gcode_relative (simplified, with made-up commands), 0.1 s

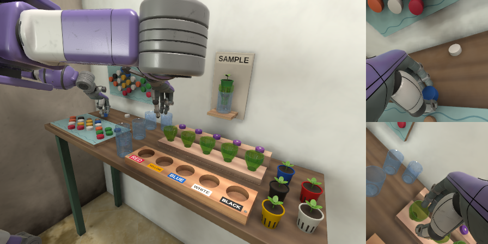R 409 -327 967, 0 0 -100, 100 0 0, 32, tips 15 23 124, 23 71 126, 6 70 125, -10 40 66. L 591 98 843, 1 0 -100, -97 -25 -1, 24, tips 16 -28 124, 23 -67 125, 6 -67 125, -10 -41 60. Base. Camera -195 -610 1189, 89 29 -36, 32 -95 4

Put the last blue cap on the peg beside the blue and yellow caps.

T1 G91 G1 X0.0 Y0.0 Z0.0 A0.0 B0.0 C0.0 S32.3
T2 G91 G1 X-11.8 Y3.2 Z1.5 A0.0 B0.0 C0.0 S8.9
T2 M100 (ring) 0.0 -0.5 -1.0
